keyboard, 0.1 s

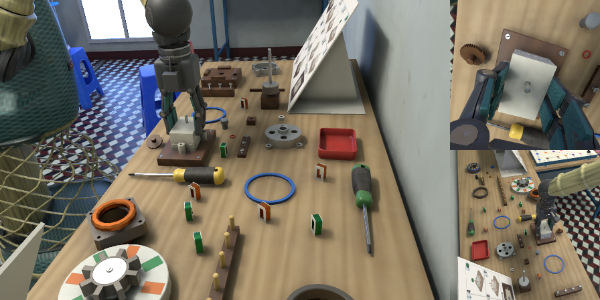R -115 357 731, 0 100 0, 98 0 -19, 51. Camera 423, -4 51 86, 100 8 0

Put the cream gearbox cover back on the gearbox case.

> z13
